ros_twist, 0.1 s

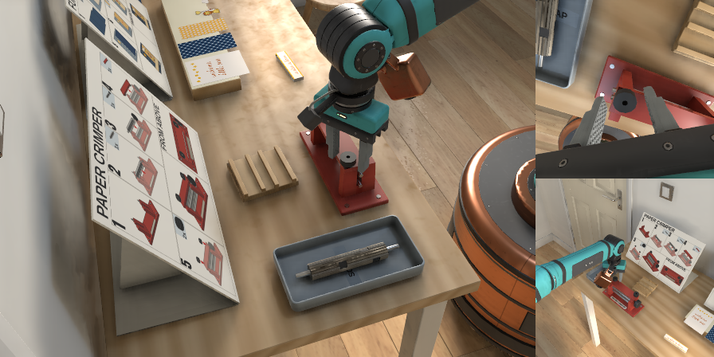R 704 -6 101, 0 0 -100, 45 -90 0, 48. Camera 1067 576 765, -24 -65 -72, -91 42 -7

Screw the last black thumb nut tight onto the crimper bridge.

twist: {linear: {x: -0.028, y: 0.002, z: 0.136}, angular: {x: 0.01, y: -0.09, z: -0.02}}
gripper: {position: 0.063}
